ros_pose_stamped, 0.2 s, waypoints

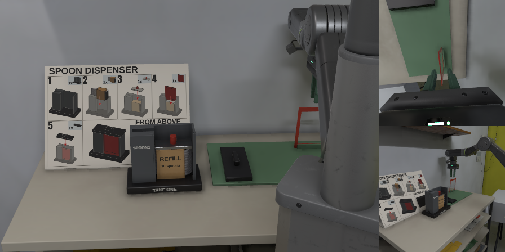R 736 261 179, -1 0 -100, 86 52 0, 26. Base. Camera -593 -61 715, 79 44 -43, 49 -87 0
pose: {position: {x: 0.7363, y: 0.2614, z: 0.1789}, orientation: {x: -0.492, y: -0.871, z: 0.000, w: 0.004}}
gripper: {position: 0.0262}
base: {forward: 0.0000, left: 0.0000, turn_left: 0.000}

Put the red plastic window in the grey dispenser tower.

pose: {position: {x: 0.7419, y: 0.2576, z: 0.1738}, orientation: {x: -0.488, y: -0.873, z: 0.000, w: 0.000}}
gripper: {position: 0.0261}
base: {forward: 0.0001, left: -0.0001, turn_left: 0.000}
